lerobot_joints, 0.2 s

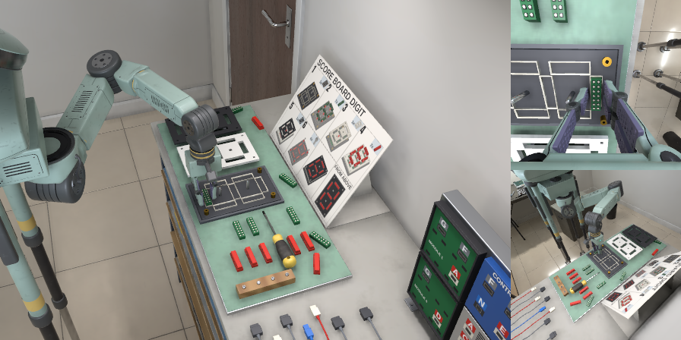R joints -64 102 79 130 75 91 23, 584 -20 43, 0 0 -100, -100 0 0, 26. Torso joints 618. Base. Camera 333 -1082 1115, 26 69 -67, 94 -34 0
{"j1.pos": -63.6, "j2.pos": 101.6, "j3.pos": 79.3, "j4.pos": 129.8, "j5.pos": 74.5, "j6.pos": 90.5, "j7.pos": 22.8, "grip.pos": 21, "t1.pos": 618.4, "forward.pos": 0.0, "left.pos": 0.0, "turn_left.pos": 0.0}

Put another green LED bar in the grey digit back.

{"j1.pos": -63.6, "j2.pos": 102.5, "j3.pos": 77.5, "j4.pos": 129.1, "j5.pos": 72.7, "j6.pos": 91.5, "j7.pos": 23.1, "grip.pos": 21, "t1.pos": 618.5, "forward.pos": 0.0, "left.pos": 0.0, "turn_left.pos": 0.0}
